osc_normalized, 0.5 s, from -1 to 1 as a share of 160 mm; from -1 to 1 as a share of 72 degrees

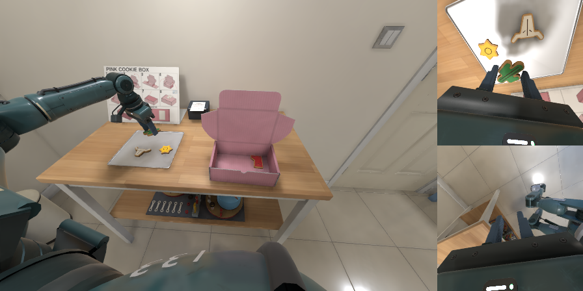R 314 -364 172, 1 9 -100, -100 1 -1, 30. L 511 471 94, 21 -4 -98, 24 97 1, 48. Base. Head 19 40. Camera 110 27 446, 73 24 -64, 32 -95 0

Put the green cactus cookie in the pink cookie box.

[0.000, 0.000, 0.000, 0.000, 0.000, 0.000, 0.45, -0.226, -0.693, 0.123, -0.002, 0.000, 0.059, 0.17, 0.000, 0.000, 0.000, 0.000, 0.000]
